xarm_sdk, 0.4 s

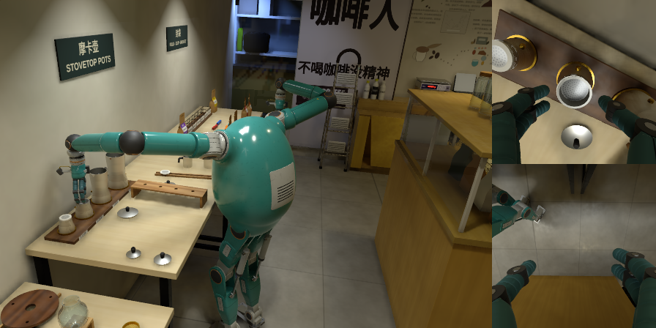R 196 -490 1107, -1 -1 -100, 58 -82 0, 100, tips 0 -60 145, 12 58 146, -12 58 147. L 371 640 960, -5 2 -100, 81 -58 -5, 64, tips 0 41 146, 12 -40 147, -12 -40 147. Base. Camera -1048 1248 1734, 60 -70 -39, -75 -66 5
right.set_servo_cartesian([196.0, -490.5, 1107.3, -179.8, 0.9, 35.2])
right.set_gripper_position(677)
right.move_thumb(0.0, -59.5, 145.3)
right.move_index(11.5, 58.1, 146.4)
right.move_middle(-11.5, 58.0, 146.6)
left.set_servo_cartesian([371.0, 639.9, 960.2, -176.9, 0.7, 54.7])
left.set_gripper_position(430)
left.move_thumb(0.0, 41.0, 145.5)
left.move_index(11.5, -39.8, 146.7)
left.move_middle(-11.5, -39.9, 147.0)
base.move(0.0, 0.0, 0.0)

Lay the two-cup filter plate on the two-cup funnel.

right.set_servo_cartesian([195.8, -490.4, 1107.5, -179.8, 0.8, 35.2])
right.set_gripper_position(681)
right.move_thumb(0.0, -60.1, 145.7)
right.move_index(11.5, 57.9, 146.3)
right.move_middle(-11.5, 58.5, 146.5)
left.set_servo_cartesian([373.4, 612.8, 1037.6, -177.0, 0.6, 54.5])
left.set_gripper_position(470)
left.move_thumb(0.0, 44.0, 145.5)
left.move_index(11.5, -42.8, 146.7)
left.move_middle(-11.5, -42.9, 147.0)
